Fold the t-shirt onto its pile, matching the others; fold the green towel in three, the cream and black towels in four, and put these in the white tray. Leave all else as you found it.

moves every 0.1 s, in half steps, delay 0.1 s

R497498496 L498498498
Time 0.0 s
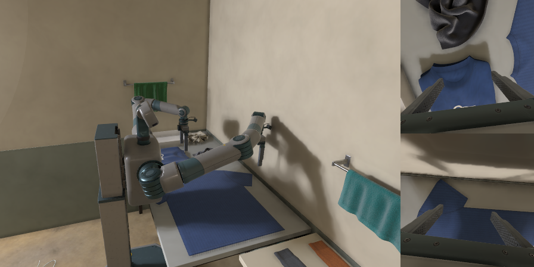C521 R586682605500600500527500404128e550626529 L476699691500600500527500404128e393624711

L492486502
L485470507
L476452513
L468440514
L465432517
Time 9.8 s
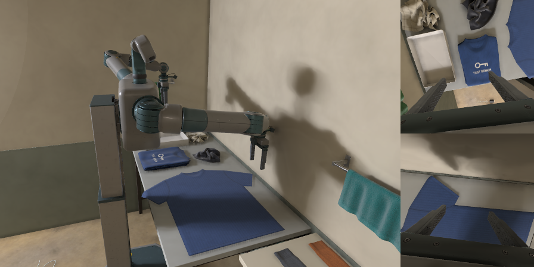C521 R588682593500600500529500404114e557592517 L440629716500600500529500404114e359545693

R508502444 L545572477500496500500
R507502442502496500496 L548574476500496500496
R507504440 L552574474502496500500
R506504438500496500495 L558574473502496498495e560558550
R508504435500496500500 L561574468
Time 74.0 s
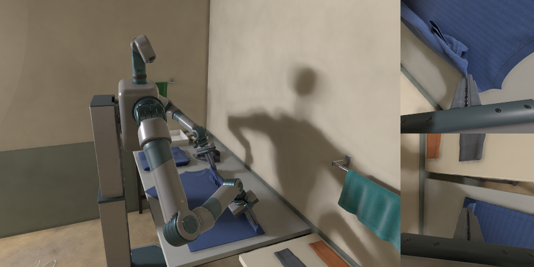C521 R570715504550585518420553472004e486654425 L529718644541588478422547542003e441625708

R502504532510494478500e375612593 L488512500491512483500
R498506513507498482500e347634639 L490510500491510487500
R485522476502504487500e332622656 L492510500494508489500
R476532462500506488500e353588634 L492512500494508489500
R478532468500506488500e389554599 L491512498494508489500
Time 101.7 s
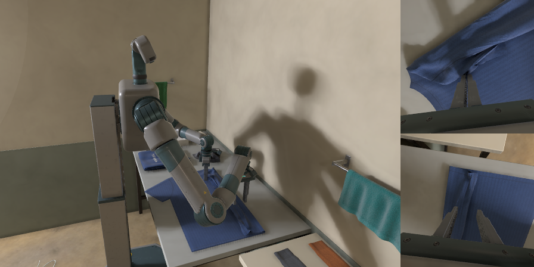C521 R553700525500600500406500467051e511662457 L514725621500600500494500400004e455655682

L487492496
L482490493
L478488492
L473488487
L469490486502502502500
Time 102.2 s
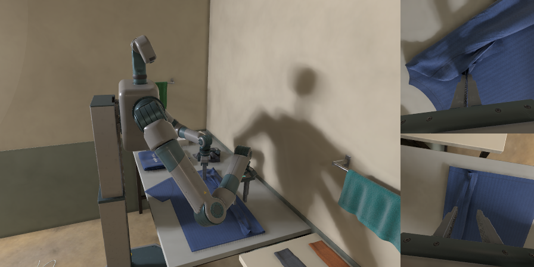C521 R553700525500600500406500467051e511662457 L512724620500600500494500400004e454655683

L464490480502504502500
L459492477500506500500
L454492474500506500500
L452494474500506500500
L452496473500508500500
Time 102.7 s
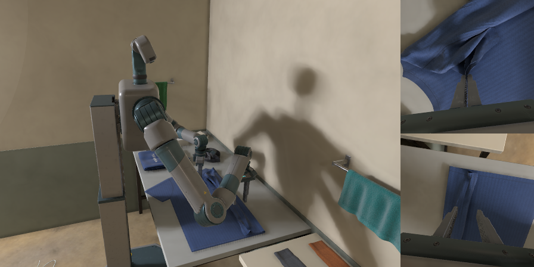C521 R553700525500600500406500467051e511662457 L504722616500600500491500400004e452656682

L454498472500510500500
L456502474500512500500
L461502477500512500500
L466504480500512502500
L470504483500510502500
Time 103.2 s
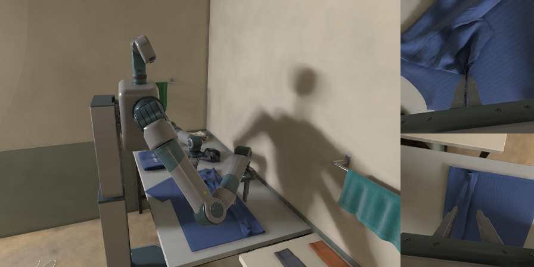C521 R553700525500600500406500467051e511662457 L496722611500600501484501401004e449658681

L477504486500508500500
L482504489500506500500
L486502492
L489502494500504500500
hold
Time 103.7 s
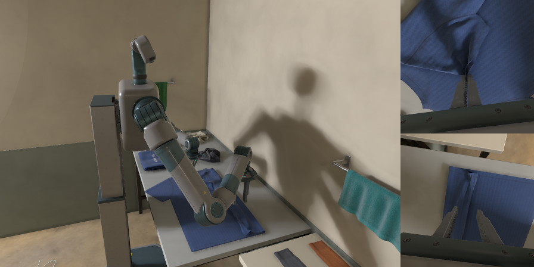C521 R553700525500600500406500467051e511662457 L492723609500600501479501402004e448659680

hold
hold
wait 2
R497498494e502492491 L498498500500500500506
R494498491500500500497e503486481 L498498500500500500515
R493500483e505480471 L498496500
